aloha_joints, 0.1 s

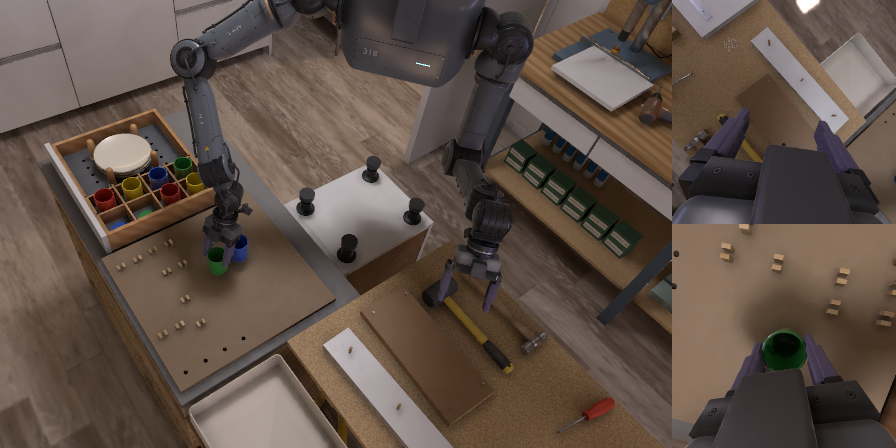R joints 36 55 -83 86 -27 -35 116, 435 -373 85, 33 -10 -94, -30 -96 -1, 56. L joints 10 -3 8 110 -3 -90 -6, 559 280 355, 50 0 -87, 0 -100 1, 94. Torso joints 629. Camera 1307 22 1443, -63 -5 -78, -22 97 11
[0.175, -0.055, 0.137, 1.925, -0.044, -1.573, -0.101, 1.00, 0.631, 0.962, -1.451, 1.495, -0.471, -0.606, 2.025, 0.59, 0.629]

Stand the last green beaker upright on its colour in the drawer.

[0.176, -0.054, 0.135, 1.924, -0.043, -1.573, -0.100, 1.00, 0.638, 0.985, -1.437, 1.533, -0.500, -0.618, 2.041, 0.53, 0.629]
